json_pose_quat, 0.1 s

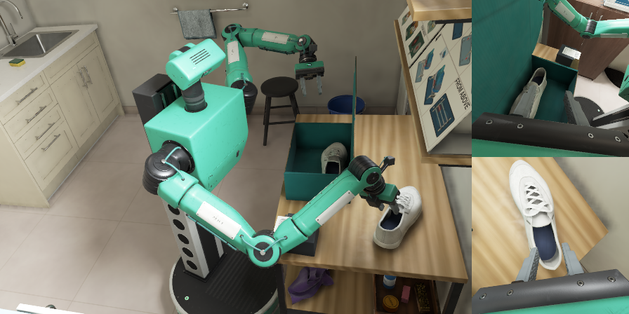R 705 71 155, 32 31 -89, 94 -20 27, 40. L 310 391 333, 43 -70 -57, -86 -52 0, 48. Base. Camera 877 -881 1116, -49 63 -61, 84 53 -13
{"right": {"position": [0.705, 0.071, 0.155], "rotation": [0.015, -0.738, -0.634, -0.230], "gripper": 0.040}, "left": {"position": [0.310, 0.391, 0.333], "rotation": [0.225, 0.772, -0.436, 0.404], "gripper": 0.048}, "base": [0.000, 0.000, 0.000]}

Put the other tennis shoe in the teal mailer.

{"right": {"position": [0.724, 0.094, 0.144], "rotation": [-0.024, -0.731, -0.651, -0.205]}, "left": {"rotation": [0.227, 0.772, -0.437, 0.403]}}
